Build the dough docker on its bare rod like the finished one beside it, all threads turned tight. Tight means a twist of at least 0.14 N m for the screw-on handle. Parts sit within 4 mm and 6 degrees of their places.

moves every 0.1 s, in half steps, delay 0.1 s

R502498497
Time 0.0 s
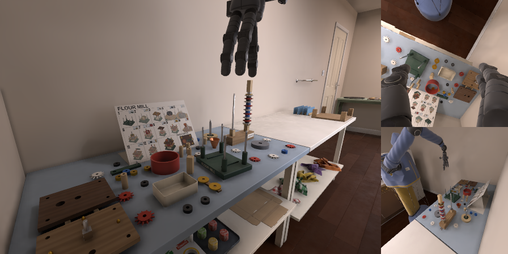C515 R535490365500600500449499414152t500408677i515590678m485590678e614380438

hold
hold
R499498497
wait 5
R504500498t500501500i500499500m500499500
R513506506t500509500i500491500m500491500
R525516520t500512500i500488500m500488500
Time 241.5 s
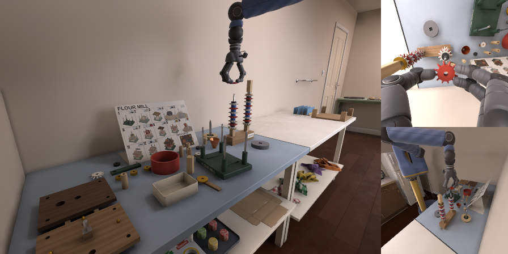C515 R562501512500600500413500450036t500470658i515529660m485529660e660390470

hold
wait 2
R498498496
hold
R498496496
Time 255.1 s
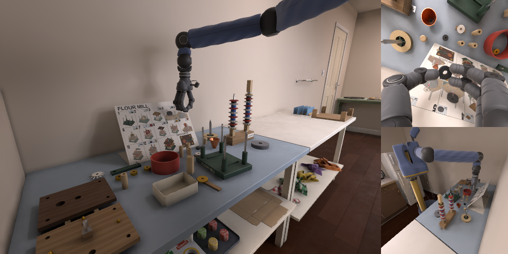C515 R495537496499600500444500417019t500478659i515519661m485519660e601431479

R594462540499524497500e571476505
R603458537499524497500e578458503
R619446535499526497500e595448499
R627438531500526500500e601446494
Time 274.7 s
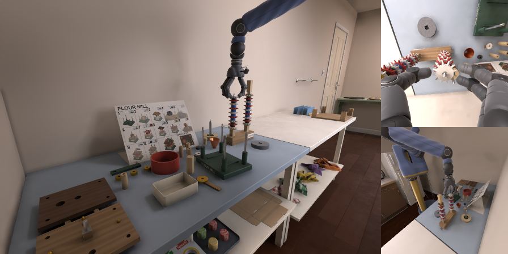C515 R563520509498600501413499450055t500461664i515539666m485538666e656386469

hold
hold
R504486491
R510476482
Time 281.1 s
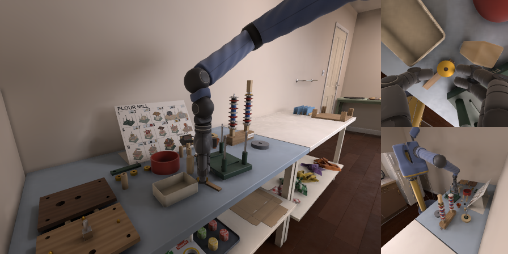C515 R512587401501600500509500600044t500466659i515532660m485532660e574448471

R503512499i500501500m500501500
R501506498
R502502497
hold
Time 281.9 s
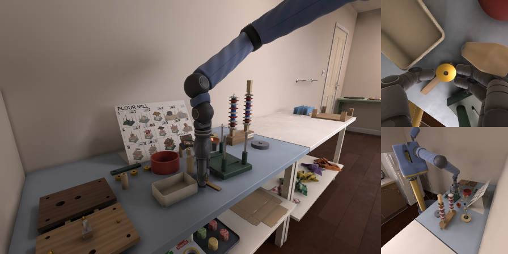C515 R511590401500600500509500600036t500470659i515529660m485529660e573449471

Rt500498500i500495500m500495500
Rt500499499i500500499m500501500
R501498498t500502498i500499498m500501499
Rt500504498i500499499m500500499
Rt500504499i500498500m500498499
hold
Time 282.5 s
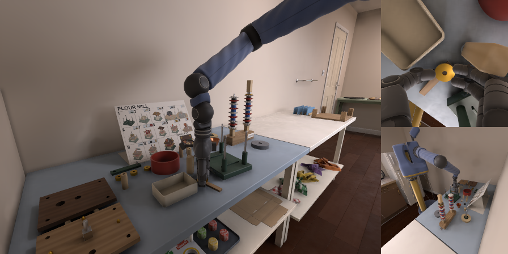C515 R511590401500600500509500600032t500471658i515526660m485525659e573449471

Ri500497500m500497500
hold
Ri500497499
R501496498
R501494498
R503492499
R503486499t500504499i500496499m500497499
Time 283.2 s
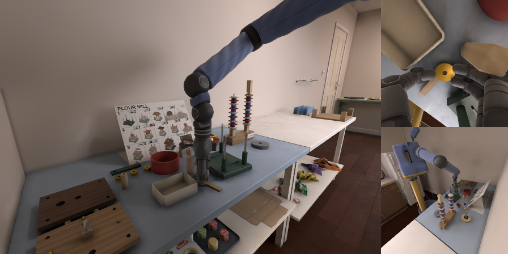C515 R511590401500600500509500600031t500471658i515525660m485524660e573449471

R501468498
R501446498
R503428499500506500500
R505416503500514500500
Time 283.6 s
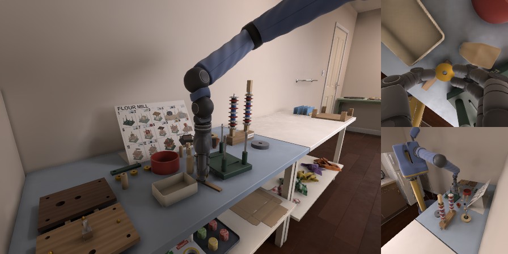C515 R511584401500600500509500600031t500471659i515525660m485524660e574446472

R513408516500530500500t500505498m500496498
R521406534500548500500
R530410545500562500500
R533416554501568498500
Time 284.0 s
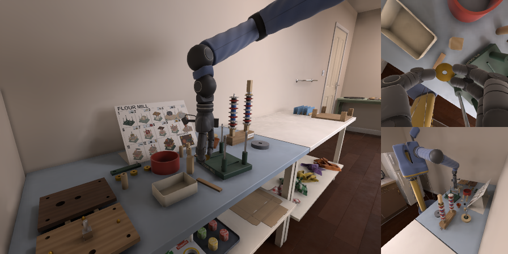C515 R514566405499600500530500595031t500471659i515525660m485524660e582435475

R536428561499572497500t500506498i500496499
R534438564498574499500
R534448564500574500500e575438508
R534452564501574498500
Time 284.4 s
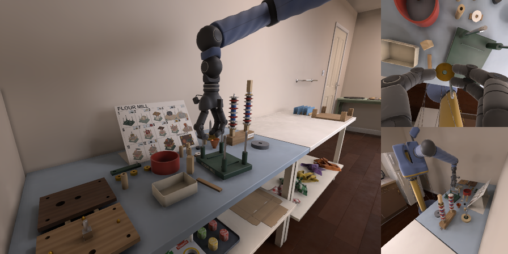C515 R521550417500600500574501567030t500471659i515525660m485524660e597418478

R532456563501576498500
R530456562500576500500
R530460559500574500500
R530460559500574500500e557464495
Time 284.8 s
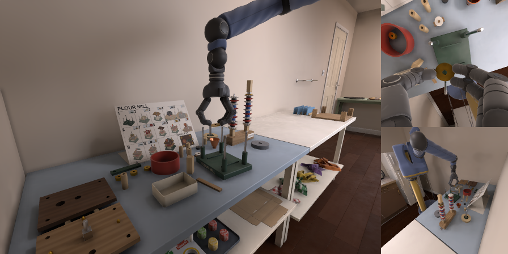C515 R527541431500600500598500518030t500471659i515525660m485524660e611406478

R530462559500574500500
R531464560501574498500
R531466560501574498500
R529466556500574500500e552476492
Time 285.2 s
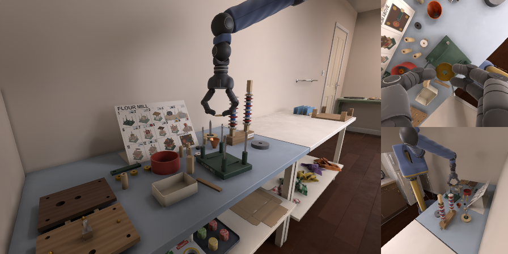C515 R533534444500600500593500464030t500471659i515525660m485524660e624398477

R528464558500574500500e552480492
R530464559501574498500e549480492
R531464560501576498500e543482491
R529464561501576498500e542486492
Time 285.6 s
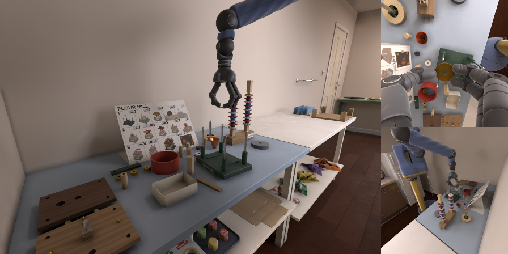C515 R539527457500600500560500420030t500471659i515525660m485524660e635393475

R530464562500574500500e543488491
R531464565503574499500e540490491
R531464565501574498500
R531462568500574500500
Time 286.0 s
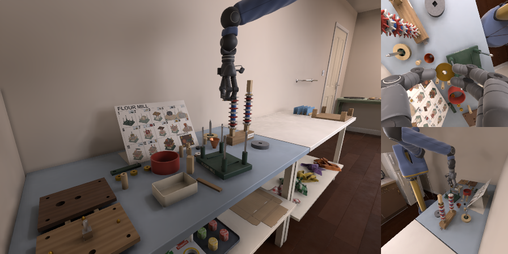C515 R545520471500600500509500400030t500471659i515525660m485524660e645389473

R533462569500574500500
R534460574503574499500e531500494
R535458580501574498500
R537456584501572498500
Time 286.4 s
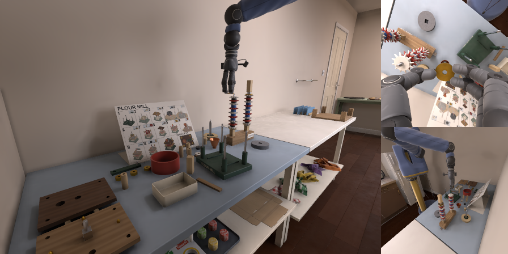C515 R552512486500600500455500411030t500471659i515525660m485524660e653387471

R536458583501564498500
R532462577503554499500
R523472559503536499500e498488496
R516482537500520500500e485472494
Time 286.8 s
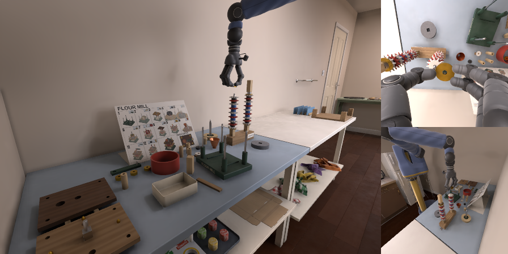C515 R559504505500600500419500441030t500471659i515525660m485524660e658386469

R508488520500510500500e481476496
R504492512
R501496503
R500496500
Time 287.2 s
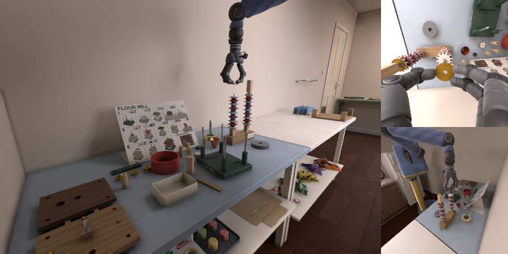C515 R562502511500600500413500450030t500471659i515525660m485524660e657381467

hold
hold
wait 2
R499498497500502500500
hold
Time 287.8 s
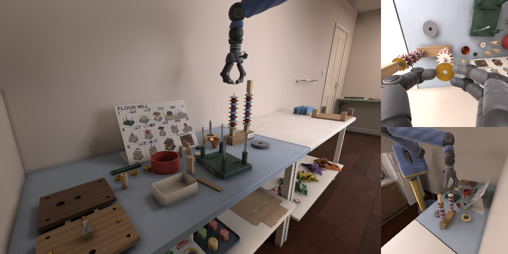C515 R562501511500600500414500450030t500471659i515525660m485524660e657381467

R498498496
hold
hold
hold
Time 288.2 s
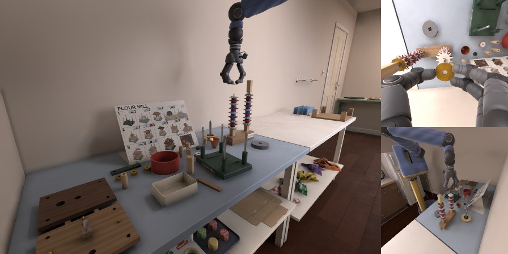C515 R561502511500600500413500451030t500471659i515525660m485524660e657381467

R502510494502500497500t500507497m500496499
R504526491504500491500
R502538487503500488500
R501540488505500486500e443498512
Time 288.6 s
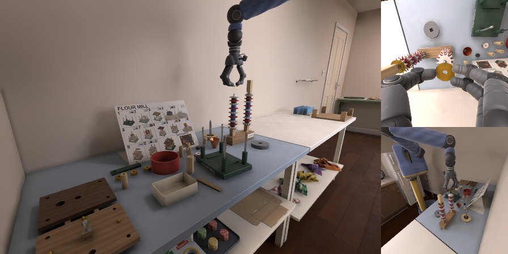C515 R562506510504600501413504451030t500471659i515525660m485524660e654381468

R502538489503500488500e439484507
R501532491504498491500e449490507
R503524495
R502518497
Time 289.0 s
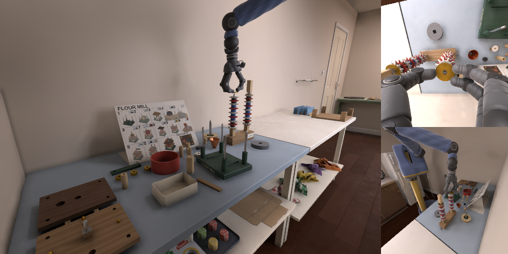C515 R563515509512599504414512450030t500471659i515525661m485524660e644379470

R502514497
R502512497
R501508498
R499502497t500505498i500497499m500496499
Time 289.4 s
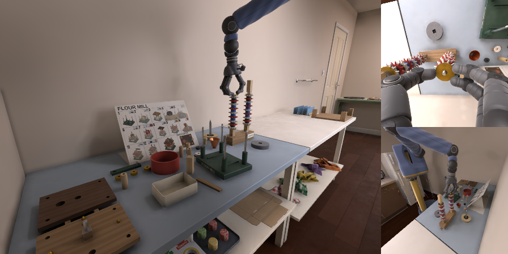C515 R563518509512599504414512450030t500471659i515525661m485524660e643380470

R499498497t500502499i500499499m500499499
Rt500499500i500501500m500501500
Rt500498500i500502500m500503500
Rt500496500i500504500m500504500
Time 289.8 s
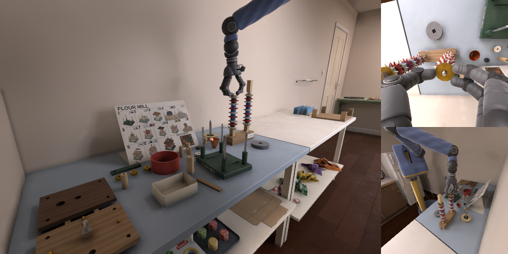C515 R563518509512599504414512450031t500471660i515525660m485524660e643381470

Rt500494500i500506500m500507500
Rt500493500i500508500m500509500
Rt500496499m500507500
hold
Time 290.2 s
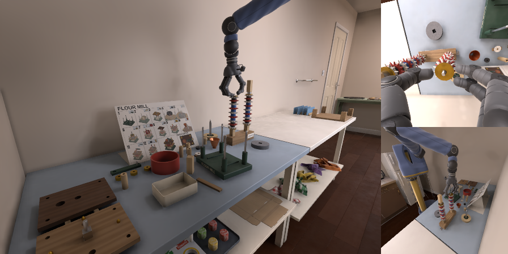C515 R563518509512599504414512450045t500464659i515532661m485532660e643381470

hold
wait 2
R504486491
R510478482
R518480466
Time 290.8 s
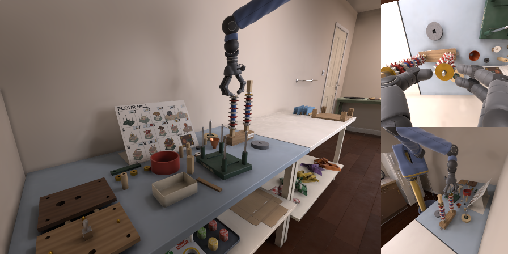C515 R563517508512599504414512450048t500464658i515535661m485535660e644380470

R528490449t500500501
R535494434499496502500t500503500i500498499m500497499
R533498423497490501500t500502500m500498500
R518506410496478502500t500504499i500497499m500497499e526500494
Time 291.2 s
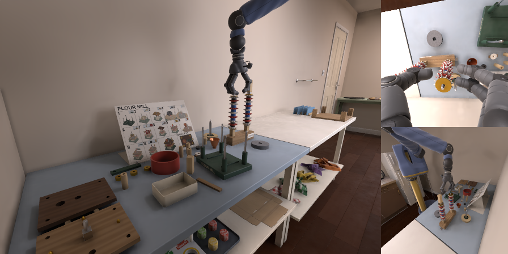C515 R569515497511599504415512448046t500465659i515534660m485534660e651376467

R496516400492464504500t500501500i500499500m500499500e516512501
R473524394491452506500t500504498i500496499m500497499
R454532393492442509500t500499500i500500501m500500501
R437536401492434509500
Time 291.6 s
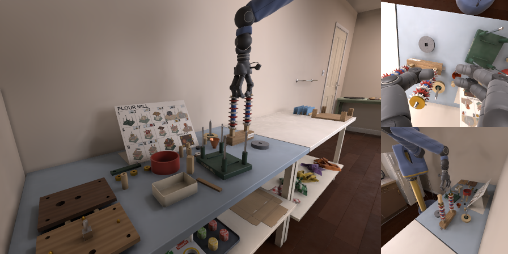C515 R567519476507600503433507426041t500468658i515531659m485531659e655376466

R426536410493430507500i500502501e444540529
R421536421495430507500i500501500m500501500
R420538429497430505500
R421536434498428503500
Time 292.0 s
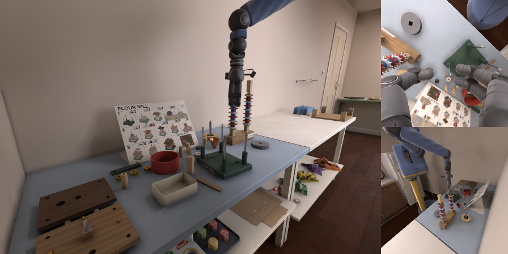C515 R551528458501600501478501402044t500466658i515532660m485532660e644383471

R421536434499428502500
R421536434499430502500e411564524
R421538434499430502500e409572520
R423540432499428502500e405576515
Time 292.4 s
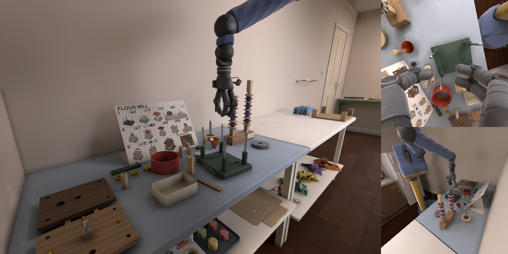C515 R534536444500600500531500405044t500466658i515532660m485533660e624394476

R423542428500428500500
R420544426502430501500
R418546422501432503500
R421548424501438503500
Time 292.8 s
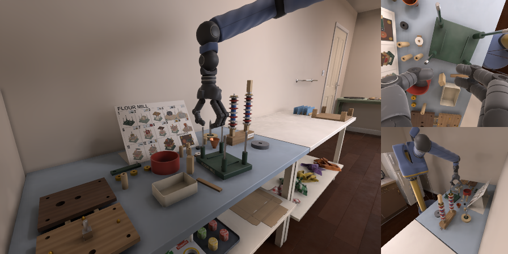C515 R514547427500600500579500438044t500466658i515532660m485533660e598417478

R427550430502446501500
R439548441500458500500
R454546454500470500500
R476546471501482503500
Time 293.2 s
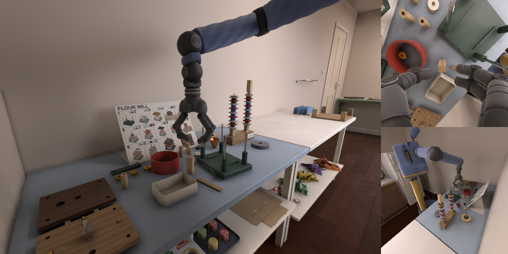C515 R502557416501600499594499465044t500466658i515532660m485533660e584431476

R492546487501490503500
R501536496
R503526499
R501516498
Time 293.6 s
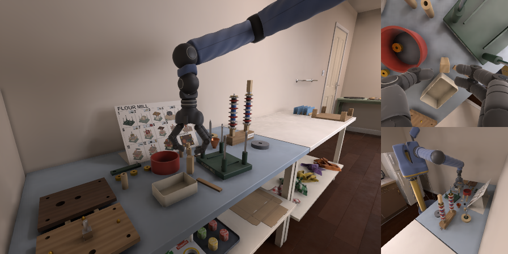C515 R499566413500600500596500471044t500466658i515532660m485533660e578439474

R501508498
R502502497
hold
hold
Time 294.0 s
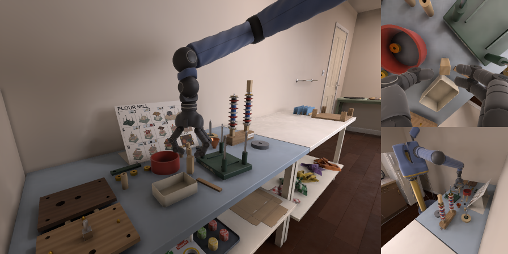C515 R499569413500600500596500471044t500466658i515532660m485533660e577440473

R503498499
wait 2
R501496498
hold
R503496499
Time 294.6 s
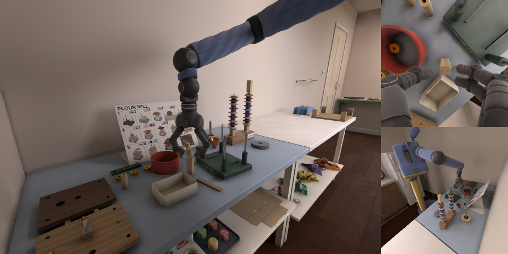C515 R499569413500600500596500471044t500466658i515532660m485533660e577440473

hold
R504496498
R504496498
hold
hold
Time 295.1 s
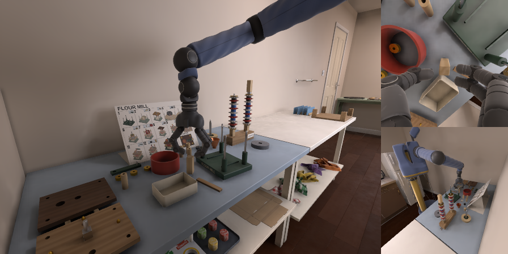C515 R500569413500600500596500471044t500466658i515532660m485533660e578440473

R501508498t500503500i500499500m500499500
R502520497t500505499i500497499m500497499
R504530498t500502500i500499500m500499500
R504532498500498500500i500499500m500499500
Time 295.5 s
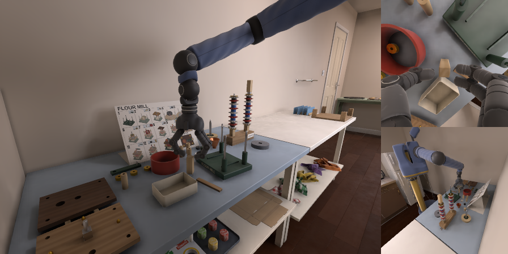C515 R499572413500600500596500471039t500469658i515531660m485531660e577441473

R504528498
R504520498
R504510498
R504504498
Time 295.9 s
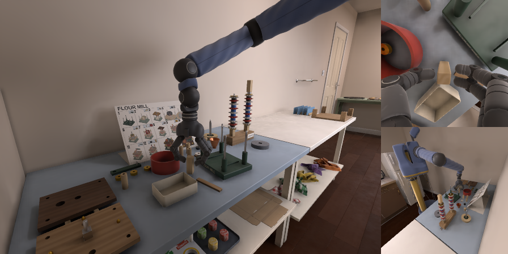C515 R500578413500600500596500472040t500469658i515531660m485531660e576443472

hold
hold
R501496498t500503500i500496500m500496500
Rt500511500i500488500m500488500
Ri500488500m500488500
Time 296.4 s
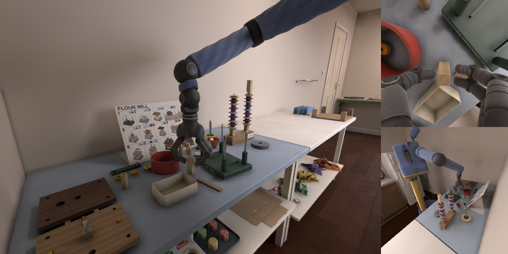C515 R500578413500600500596500472039t500469658i515530660m485530660e576444472

Rt500509500i500490500m500489500
Rt500495500i500499500m500499500
Rt500498498i500499498m500499498
Rt500502496i500497497m500497497
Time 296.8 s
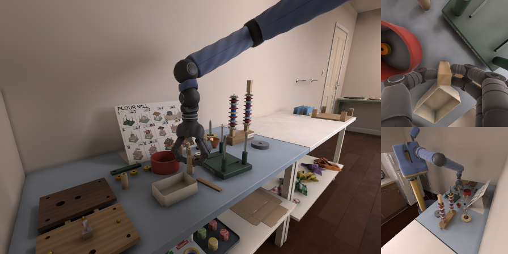C515 R500578413500600500596500472022t500476659i515521661m485521661e576444472

Rt500506496i500495497m500495497
Rt500505498m500496498
Rt500506499i500494499m500494499
hold
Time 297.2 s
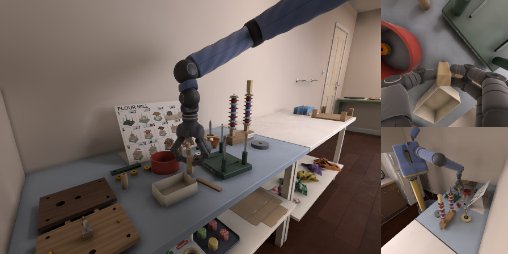C515 R500579413500600500596500472022t500475657i515520659m485520659e576444472

hold
Rt500507498i500493498m500494498
hold
R501494498
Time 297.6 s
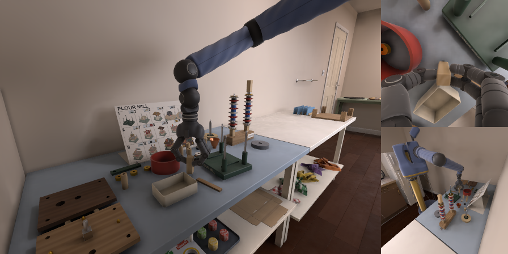C515 R500578413500600500596500472021t500476658i515519660m485519660e576444472

R501492498
R501492498
R503486499
R503468499
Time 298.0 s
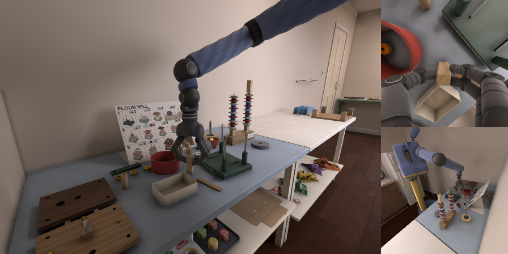C515 R500578413500600500596500472021t500476658i515519660m485519660e576444472

R503446499
R503428499
R506418502500498500500
R517412511500492500500
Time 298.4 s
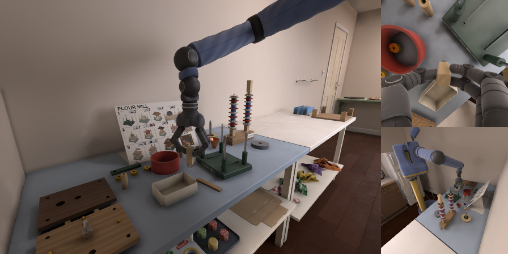C515 R500564413499600500596500472021t500476658i515519660m485519660e579437474

R529406525500486500500
R539398542500482500500
R552398552501478498500e575422515
R559404567499474497500e589418512
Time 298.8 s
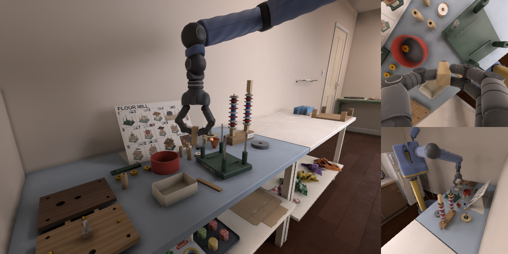C515 R508544421499600500599501485021t500476658i515519660m485519660e592421478

R561414578498472499500e599412507
R564422590498470499500e602410500
R565428593500466500500
R567432597500466500500
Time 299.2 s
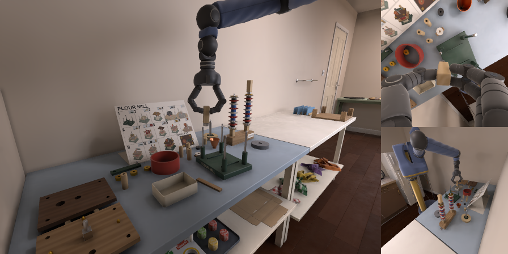C515 R521527440499600500600501508021t500476658i515519660m485519660e614402478

R566434598500466500500
R566436601500464500500e588432478
R566440601501464498500
R566440601501466498500
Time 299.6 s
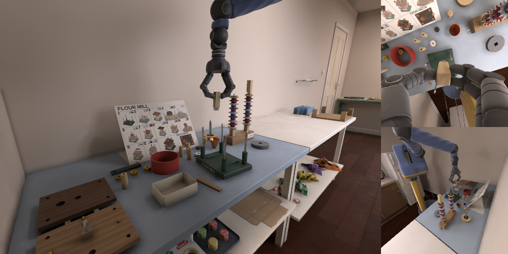C515 R533516459500600500595501530021t500476658i515519660m485519660e630389475

R566440601500466500500
R568440600500468500500e564452471
R568440600500470500500
R566440598501472498500
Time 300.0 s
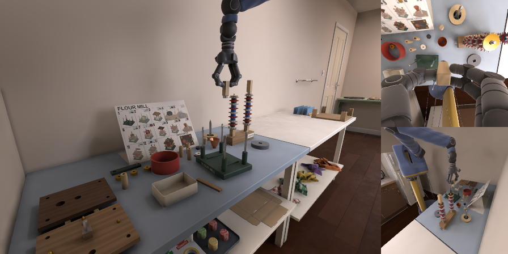C515 R547503481500600499585501552021t500476658i515519660m485519660e646377468

R564444595501476498500
R556450584502480501500
R550456573502484501500e517480485
R537466552501490498500
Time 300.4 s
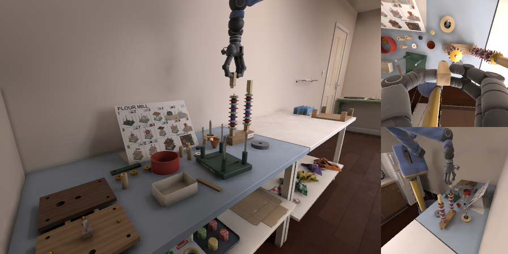C515 R560492501499600500575501566021t500476658i515519660m485519660e655367462

R523478530501496498500
R511486515501498498500
R507490507
R503494502
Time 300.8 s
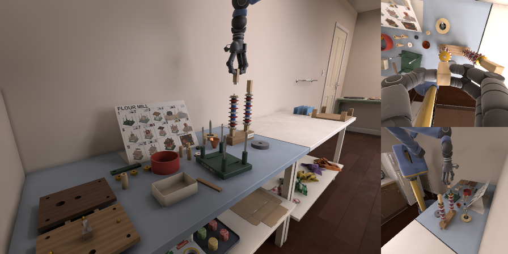C515 R564489507500600500573500569021t500476658i515519660m485519660e657364459

R502496501
hold
hold
hold
hold
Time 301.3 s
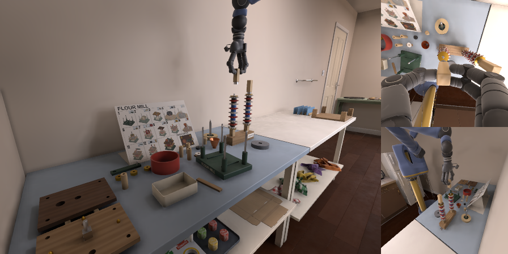C515 R565488508500600500573500569021t500476658i515519660m485519660e657363459

hold
R498498496
hold
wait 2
R498510499
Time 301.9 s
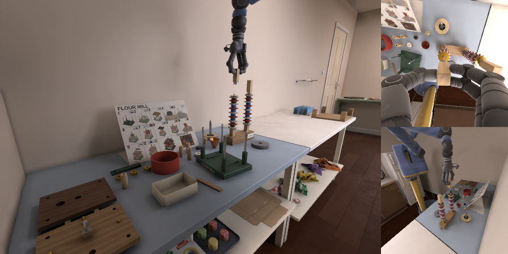C515 R565488508500600500573500569021t500476658i515519660m485519660e656363459

R497524501
R494536501
R495540504
R496536502
